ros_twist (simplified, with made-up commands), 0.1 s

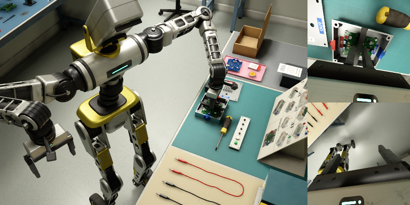R 310 -394 1199, 0 0 -100, 0 -100 0, 110. L 289 391 897, 0 0 -100, 39 -92 0, 21. Base. Camera 936 -515 2005, -54 45 -71, 65 76 -2

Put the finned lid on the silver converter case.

right_twist: {linear: {x: 0.000, y: 0.000, z: 0.000}, angular: {x: 0.00, y: 0.00, z: 0.00}}
right_gripper: {position: 0.110}
left_twist: {linear: {x: -0.022, y: 0.091, z: 0.069}, angular: {x: 0.00, y: 0.00, z: 0.00}}
left_gripper: {position: 0.021}
cmd_vel: {linear: {x: 0.000, y: 0.000}, angular: {z: 0.00}}
